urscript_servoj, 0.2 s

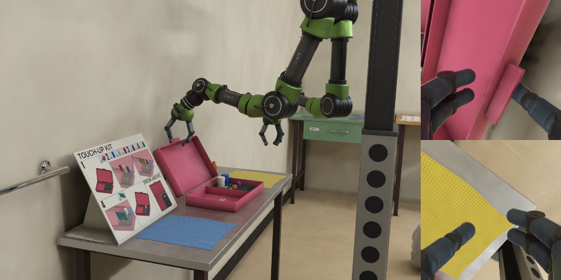R joints 42 -9 108 40 -92 101, 376 -393 1001, 0 0 -100, -76 -65 0, 33, tips 0 -25 145, 12 25 147, -12 25 147. L joints -18 17 85 -24 -59 -145, 649 80 1061, 15 -1 -99, 97 20 15, 35, tips 0 28 146, 12 -25 147, -12 -25 147. Torso joints 844. Base. Camera -153 1942 1418, 33 -93 -17, -94 -34 2
servoj([0.7367, -0.1543, 1.8791, 0.6939, -1.6075, 1.7673]) # right
rq_move(188) # right
set_thumb([0.000, -0.025, 0.145]) # right
set_index([0.012, 0.025, 0.147]) # right
set_middle([-0.012, 0.025, 0.147]) # right
servoj([-0.3167, 0.2977, 1.4812, -0.4131, -1.0308, -2.5342]) # left
rq_move(184) # left
set_thumb([0.000, 0.028, 0.146]) # left
set_index([0.012, -0.025, 0.147]) # left
set_middle([-0.012, -0.025, 0.147]) # left
set_torso([0.844])
set_base([0.000, 0.000, 0.0000])

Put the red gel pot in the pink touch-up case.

servoj([0.7356, -0.1539, 1.8787, 0.6934, -1.6065, 1.7678]) # right
rq_move(189) # right
set_index([0.012, 0.024, 0.147]) # right
servoj([-0.3608, 0.1196, 1.7854, -0.4505, -1.1001, -2.5245]) # left
rq_move(190) # left
set_thumb([0.000, 0.025, 0.146]) # left
